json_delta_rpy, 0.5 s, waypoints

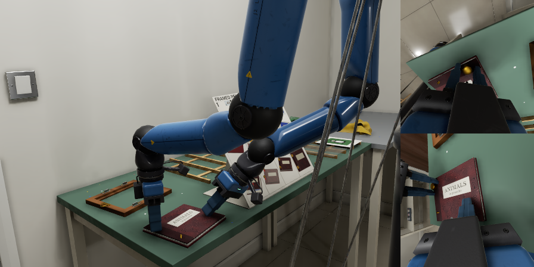R 374 60 30, 57 36 -74, 0 -90 -44, 0. L 455 188 28, 0 1 -100, 76 -66 0, 32. Base. Camera -123 747 433, 58 -78 -21, -81 -59 -5

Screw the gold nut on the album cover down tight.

{"right": {"position": {"x": 1.8, "y": 0.0, "z": -7.1}, "rotation": {"roll": -0.3, "pitch": 0.4, "yaw": -0.1}, "grip": 0.01}, "left": {"position": {"x": 1.3, "y": 0.2, "z": -0.7}, "rotation": {"roll": 0.0, "pitch": -0.1, "yaw": 67.3}}, "base": {"forward": 0.1, "left": 0.0, "turn_left": 0.0}}
